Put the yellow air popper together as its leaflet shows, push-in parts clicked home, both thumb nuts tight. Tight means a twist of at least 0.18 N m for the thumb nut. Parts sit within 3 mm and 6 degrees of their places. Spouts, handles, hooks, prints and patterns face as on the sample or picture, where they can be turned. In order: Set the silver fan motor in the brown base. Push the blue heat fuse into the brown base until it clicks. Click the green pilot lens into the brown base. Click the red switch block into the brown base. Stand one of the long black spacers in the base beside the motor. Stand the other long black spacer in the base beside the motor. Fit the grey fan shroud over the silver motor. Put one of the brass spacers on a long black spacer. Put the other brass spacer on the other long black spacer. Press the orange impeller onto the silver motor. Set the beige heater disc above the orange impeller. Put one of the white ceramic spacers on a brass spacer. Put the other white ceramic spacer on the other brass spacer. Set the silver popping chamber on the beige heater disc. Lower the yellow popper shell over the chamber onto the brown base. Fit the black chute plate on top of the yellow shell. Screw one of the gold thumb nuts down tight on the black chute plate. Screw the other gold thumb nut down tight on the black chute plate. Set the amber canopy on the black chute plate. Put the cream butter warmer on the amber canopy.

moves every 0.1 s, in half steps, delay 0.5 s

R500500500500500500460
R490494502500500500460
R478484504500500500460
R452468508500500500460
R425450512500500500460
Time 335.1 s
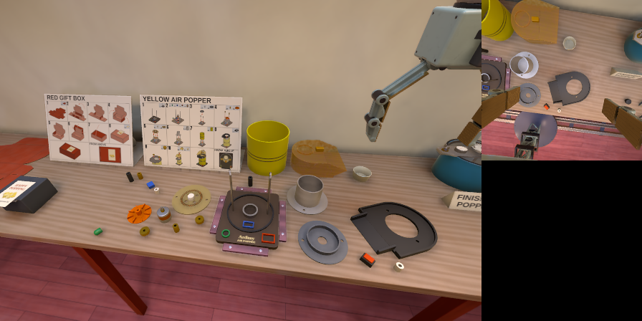C539 R595570349500600500599500486176e567385294

R407436513500500500460
R400430517500500500460
R399430519499500502460
R397432518498500504460
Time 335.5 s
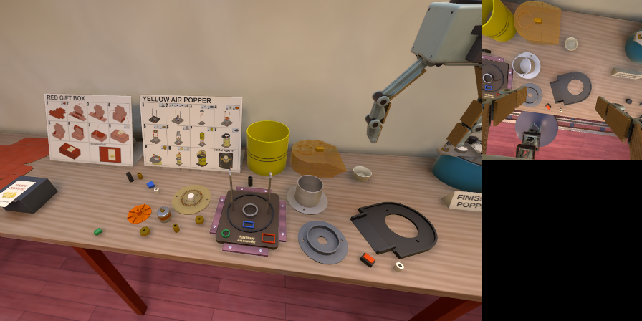C539 R590567350500600500599500485139e563383293

R397432518498500504460
R397430518500500504473
R397430518
R397430518
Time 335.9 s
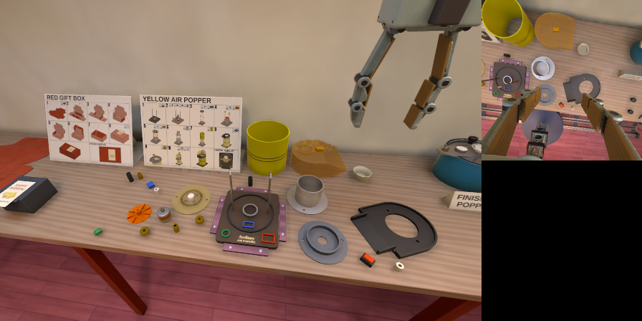C539 R567551354502600501599498485074e547374286

R397432518
R397432518
R397430518
R397430519
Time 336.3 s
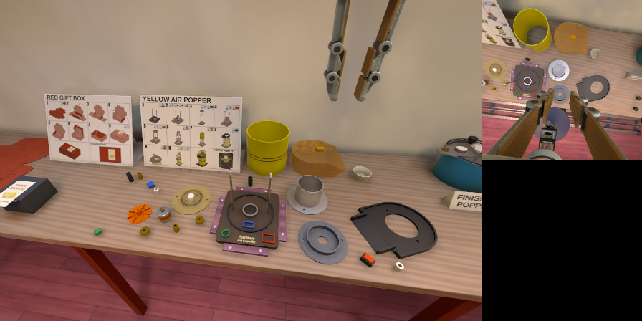C539 R545536358502600501599498485040e533367277

R397432519
R397432518
R407438516
R420446514
